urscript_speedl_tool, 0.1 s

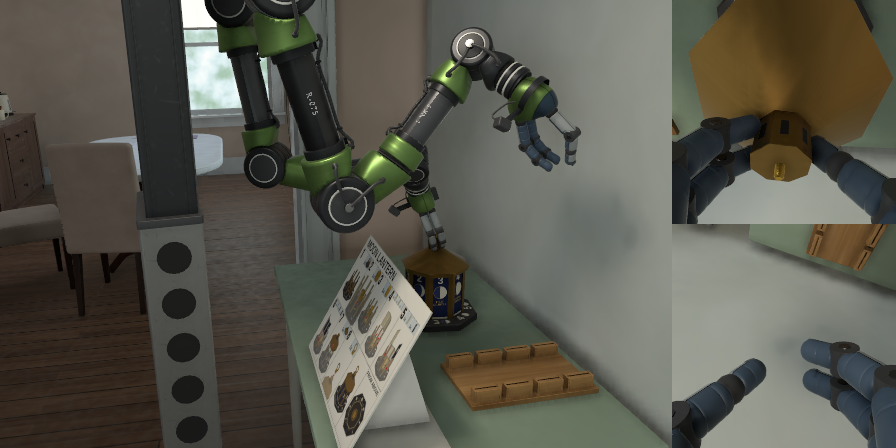R 385 202 1047, 50 87 2, -47 25 85, 24, tips 0 -21 145, 12 20 147, -12 20 147. L 238 482 1443, 32 95 -1, -8 4 100, 28, tips 0 22 144, 12 -24 146, -12 -21 146. Base. Camera 682, -1 29 96, 100 2 0

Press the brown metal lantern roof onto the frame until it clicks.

speedl(in_tool([0.000, 0.000, 0.000, 0.00, 0.00, 0.00]), a=5) # right
rq_move(207) # right
set_thumb([0.000, 0.000, 0.000]) # right
set_index([0.000, 0.000, 0.000]) # right
set_middle([0.000, 0.000, 0.000]) # right
speedl(in_tool([0.012, -0.001, 0.029, 0.00, 0.00, 0.00]), a=5) # left
rq_move(229) # left
set_thumb([0.000, 0.000, 0.000]) # left
set_index([0.000, 0.000, 0.000]) # left
set_middle([0.000, 0.000, 0.000]) # left
set_base([0.000, 0.000, 0.00])
